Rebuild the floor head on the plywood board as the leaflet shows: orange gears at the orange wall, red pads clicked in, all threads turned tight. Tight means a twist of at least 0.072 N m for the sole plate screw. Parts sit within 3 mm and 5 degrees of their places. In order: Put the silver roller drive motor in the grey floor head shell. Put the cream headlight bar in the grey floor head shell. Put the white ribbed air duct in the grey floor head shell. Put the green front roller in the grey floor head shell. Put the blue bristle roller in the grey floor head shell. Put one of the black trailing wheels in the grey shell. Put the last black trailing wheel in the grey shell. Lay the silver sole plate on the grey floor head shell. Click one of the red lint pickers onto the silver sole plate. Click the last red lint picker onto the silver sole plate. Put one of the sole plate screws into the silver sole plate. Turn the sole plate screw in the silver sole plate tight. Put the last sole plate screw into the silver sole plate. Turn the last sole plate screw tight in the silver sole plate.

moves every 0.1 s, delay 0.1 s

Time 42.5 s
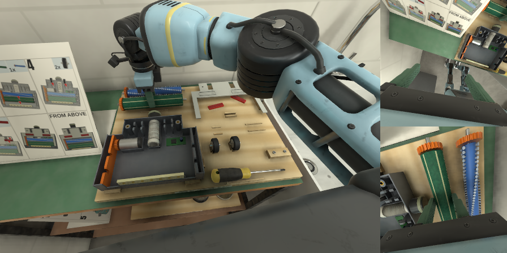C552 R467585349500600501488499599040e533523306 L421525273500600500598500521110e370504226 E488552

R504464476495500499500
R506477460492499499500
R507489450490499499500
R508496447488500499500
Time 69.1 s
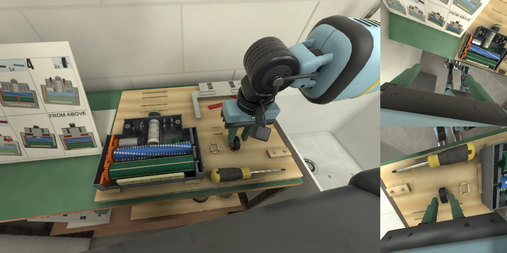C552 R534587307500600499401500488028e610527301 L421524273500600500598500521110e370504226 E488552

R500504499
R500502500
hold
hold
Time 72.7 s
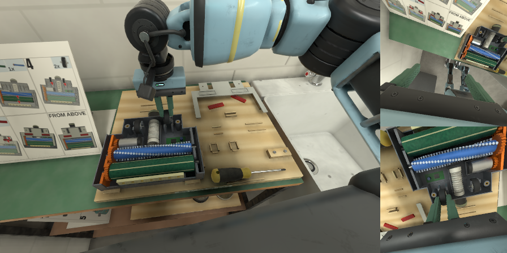C552 R484577322500600499401500488015e560520313 L421524273500600500598500521110e370504226 E488552

R500505500
R499505500
R500506500
R500506500
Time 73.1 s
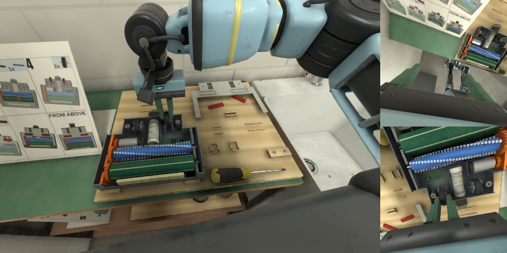C552 R484579322501600500401501488015e560521313 L421524273500600500598500521110e370504226 E488552

R500506500
R500506500
R500506500
R500506500
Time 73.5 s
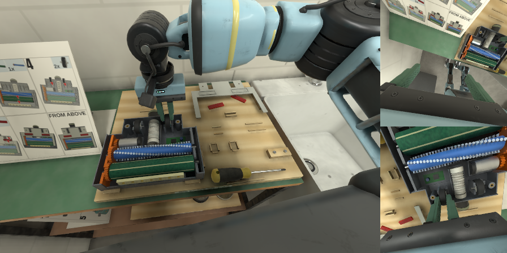C552 R484582322501600500401501488015e560522313 L421524273500600500598500521110e370504226 E488552

R500505500
R500505500
R500506500
R500506500
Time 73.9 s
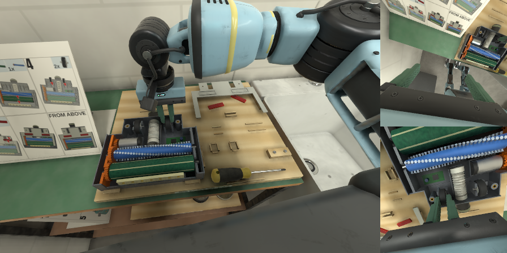C552 R484584322501600500401501488015e560523313 L421524273500600500598500521110e370504226 E488552

R500505500
hold
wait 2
R500500500500500500510
R500500500500500500507
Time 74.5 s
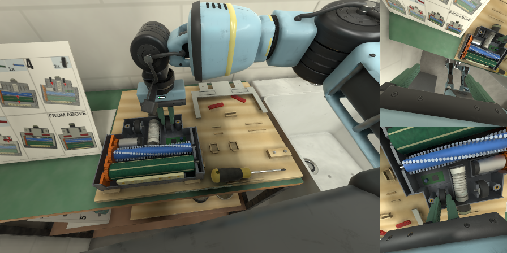C552 R484585322501600500401501488015e560524313 L421524273500600500598500521110e370504226 E488552

hold
hold
R500495500
R500484500e498489498
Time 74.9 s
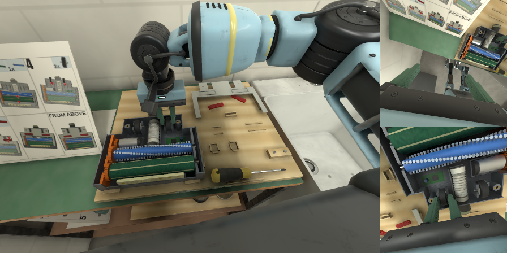C552 R484585322501600500401501488022e560524313 L421524273500600500598500521110e370504226 E488552

R504479504500504500500e503484497
R510483510500510500500e508488498
R517491516500515500500e512496500
R519496520500517500500
